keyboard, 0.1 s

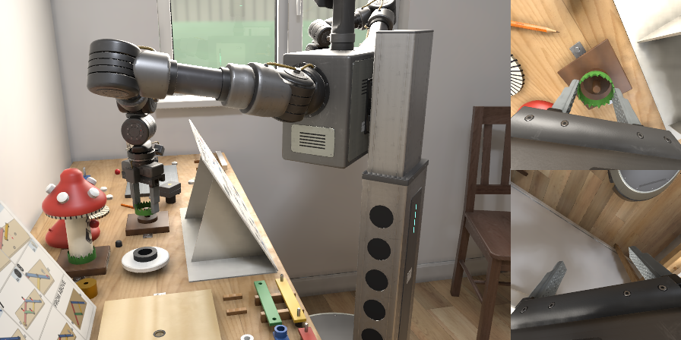R 232 316 1818, 0 100 0, -53 0 -85, 110. L -294 459 1164, 0 100 0, 83 0 -55, 58. Camera 518, 0 30 95, 100 1 0

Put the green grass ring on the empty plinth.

L> x10
